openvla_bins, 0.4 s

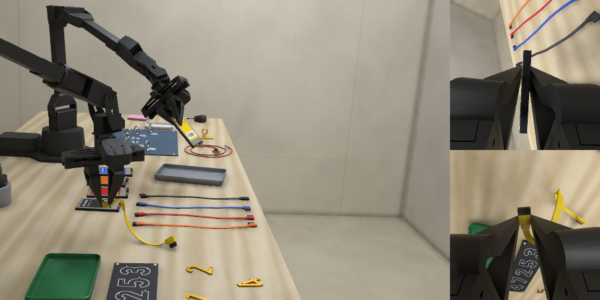R -232 99 1122, -2 97 25, 90 -9 43, 13. L -122 -69 1524, 44 79 -43, -72 60 36, 6. Camera 468, 6 -97 -23

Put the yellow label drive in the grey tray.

103 169 137 125 126 127 12 155 155 174 129 97 136 0
